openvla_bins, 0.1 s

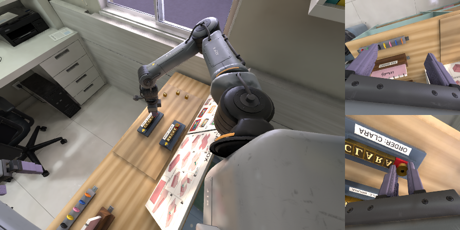R -109 -16 845, 0 50 87, -5 -87 50, 21. L -470 198 424, 1 45 89, 83 -50 24, 94. Base. Head -81 60. Camera 796, 0 -50 -87

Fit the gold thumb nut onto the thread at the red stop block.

128 128 128 128 150 166 0 128 128 128 128 128 128 255 128 128 128 128 128
